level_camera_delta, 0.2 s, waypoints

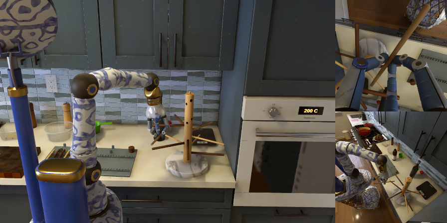R -28 651 1291, 16 99 -5, -92 16 35, 6, tips 0 -14 147, 7 6 145, -7 6 145. Base. Camera 906, 1 38 92, 100 -1 0

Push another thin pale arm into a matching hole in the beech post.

R554485483499502498494t500508497i497495498m503496498 B500500500
